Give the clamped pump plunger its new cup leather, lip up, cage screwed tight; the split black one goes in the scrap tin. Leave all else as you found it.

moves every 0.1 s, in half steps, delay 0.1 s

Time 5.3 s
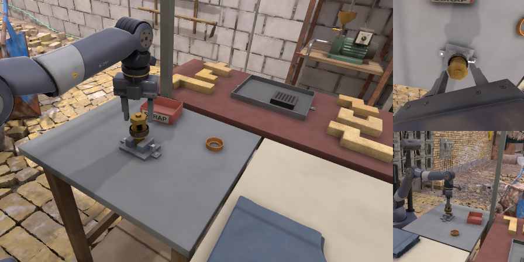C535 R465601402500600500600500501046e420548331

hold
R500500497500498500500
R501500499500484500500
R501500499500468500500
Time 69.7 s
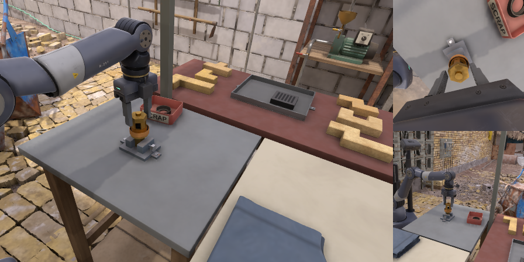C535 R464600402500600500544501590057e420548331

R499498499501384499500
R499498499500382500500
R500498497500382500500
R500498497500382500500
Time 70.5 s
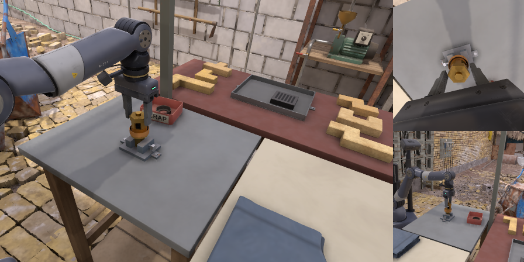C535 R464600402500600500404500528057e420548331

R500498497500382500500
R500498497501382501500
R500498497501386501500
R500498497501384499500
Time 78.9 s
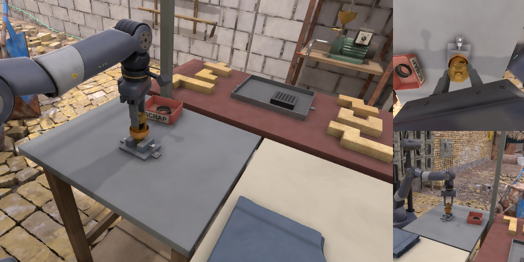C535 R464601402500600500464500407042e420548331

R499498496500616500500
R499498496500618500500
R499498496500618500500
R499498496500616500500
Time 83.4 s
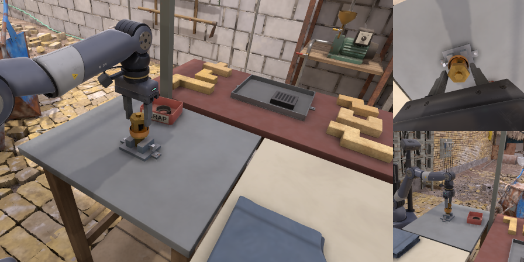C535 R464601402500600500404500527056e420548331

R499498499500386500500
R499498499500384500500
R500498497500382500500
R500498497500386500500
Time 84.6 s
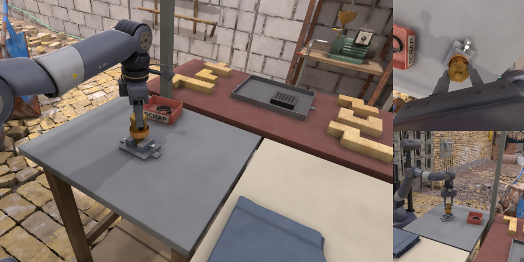C535 R464601402500600500530500405043e420548331

hold
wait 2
R499498496500546500500
R499500496500590500500
R499500496500606500500
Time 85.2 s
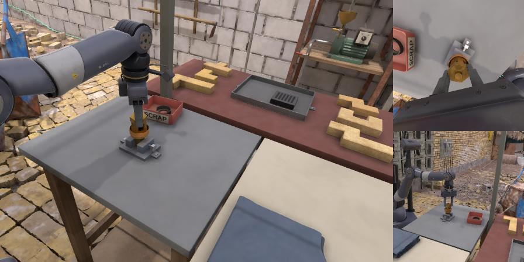C535 R464601402500600500509500400043e420548331

R499500496500608500500
R499500496500610500500
R499500496500608500500
R499500496500610500500
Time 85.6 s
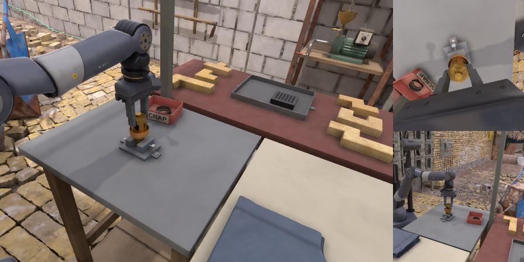C535 R464601402500600500435500424043e420548331

R499500496500610500500
R499500496499610501500
R499500496499608501500
R499500496500610500500
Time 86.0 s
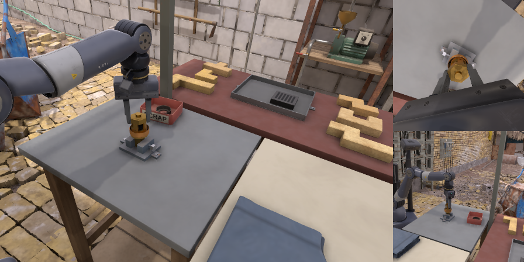C535 R464601402500600500400500494043e420548331

R499500496500610500500
R499500496499610501500
R499500496499610501500
R499500496500608500500
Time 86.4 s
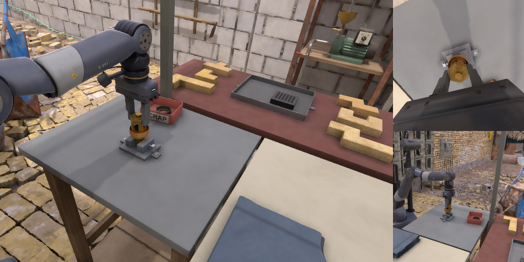C535 R464601402500600500426500568043e420548331

R499500496500610500500
R499500496500610500500
R499500496500608500500
R499500496500598500500
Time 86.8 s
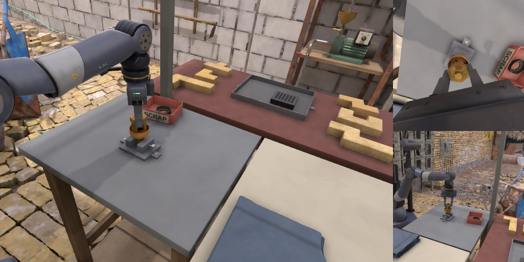C535 R464601402500600500497500600043e420548331

R499500496500586500500
R499500496501570501500
R499500496501556501500
R499498496500546500500
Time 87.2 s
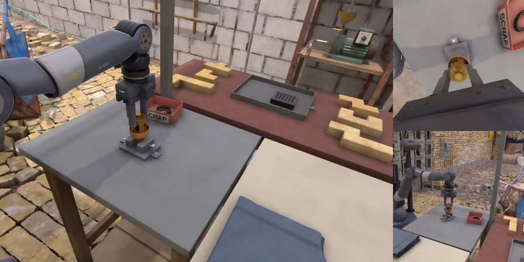C535 R464602402500600500553500585043e420548331

R499498496499536499500
R499498496500524500500
hold
R497500497499510501500
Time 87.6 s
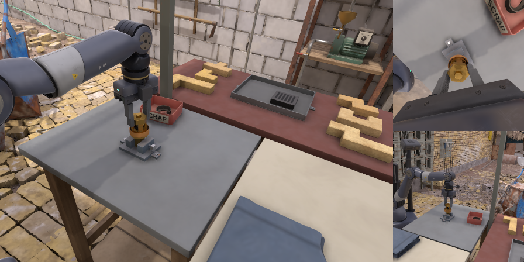C535 R465602402500600500567500574045e420548330

hold
hold
R497500497501508501522
hold
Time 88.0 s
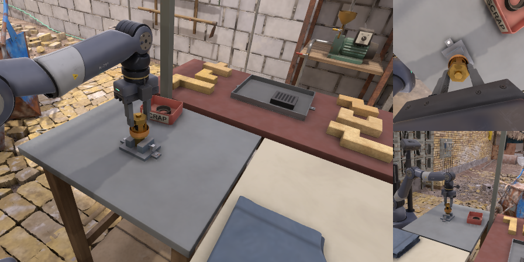C535 R465602402500600500568500573046e420548331

hold
R499498499500502500500
R499494499
R500480497
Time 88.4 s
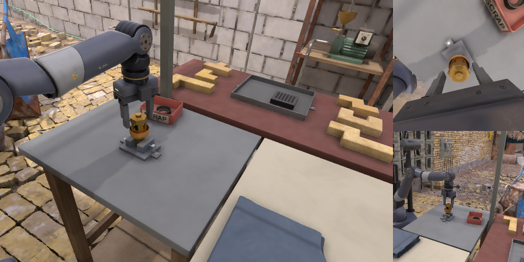C535 R464602402500600500570500572067e420548331

R500460497
R502438493504500499500
R502424484509500495510
R508422465520500486500
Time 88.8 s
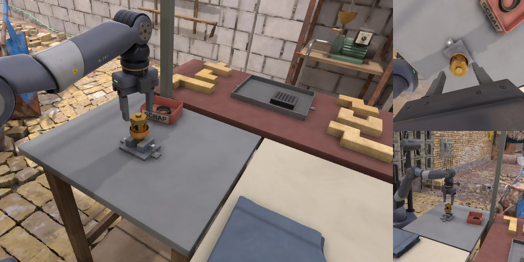C535 R465592402501600502570498571067e419547329

R512430449530500479520
R514440439536500477500
R513450441536500477506
R511462451530500482500
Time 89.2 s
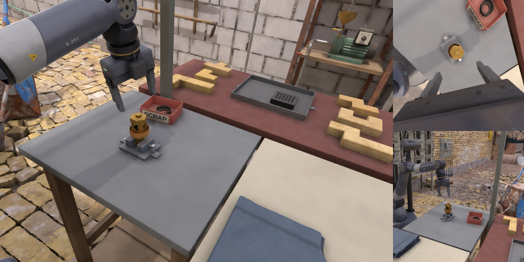C535 R467578391515596524568472568090e407535307

R506474469519500488500
R505488485509500495500
hold
hold
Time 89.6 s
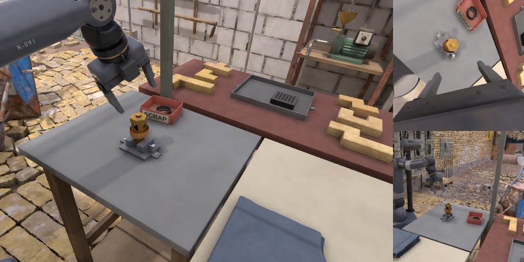C535 R469573385522591536565459564090e403534300

hold
hold
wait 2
R500500500
hold
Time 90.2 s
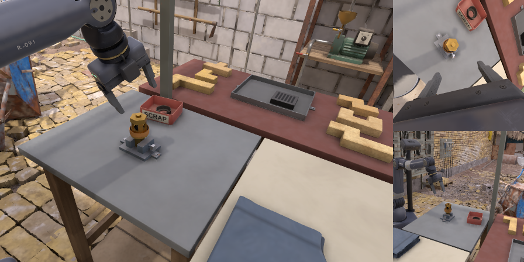C535 R469573385522591536565459564090e403534300

hold
hold
hold
hold
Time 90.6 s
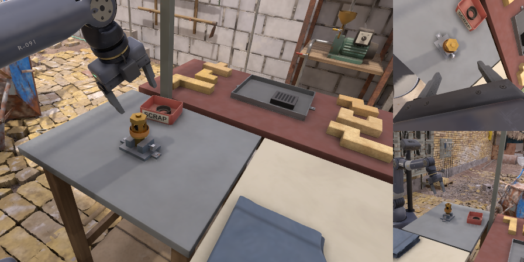C535 R469574386522591536565459564090e403534300

hold
hold
hold
hold
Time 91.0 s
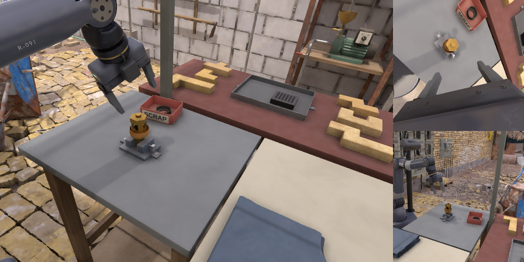C535 R469574386522591536565459564090e403534300

done
